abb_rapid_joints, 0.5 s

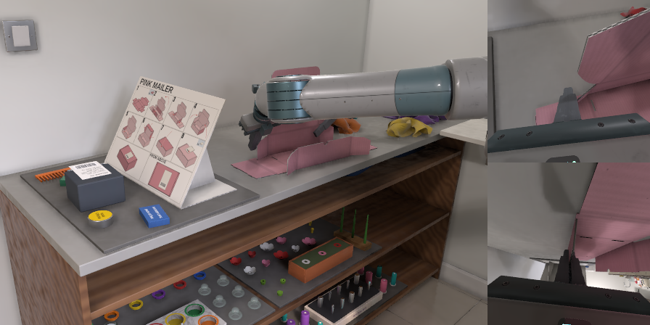R joints 69 46 -82 74 -46 48 -71, 737 -188 890, 22 81 -54, -96 29 4, 2. L joints 83 29 -96 81 -110 43 -141, 818 86 889, 50 -37 -78, -41 -90 16, 0. Torso joints 700. Base. Camera -78 1256 1381, 58 -73 -35, -78 -63 2
T_ROB_R: MoveAbsJ [69.3,46.0,-82.5,74.0,-46.5,47.9,-71.3], vmax, fine, tool0;
T_ROB_R: g_MoveTo 2.3;
T_ROB_L: MoveAbsJ [82.5,29.4,-96.3,80.8,-110.2,42.6,-141.2], vmax, fine, tool0;
T_ROB_L: g_MoveTo 0.0;
Set_torso [699.8];
Set_base [0.0,0.0,0.0];

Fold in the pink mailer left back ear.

T_ROB_R: MoveAbsJ [69.0,46.1,-82.6,74.2,-46.6,47.3,-71.1], vmax, fine, tool0;
T_ROB_R: g_MoveTo 0.0;
T_ROB_L: MoveAbsJ [84.5,25.9,-95.7,86.1,-102.7,51.4,-137.0], vmax, fine, tool0;
Set_base [0.1,0.0,0.0];
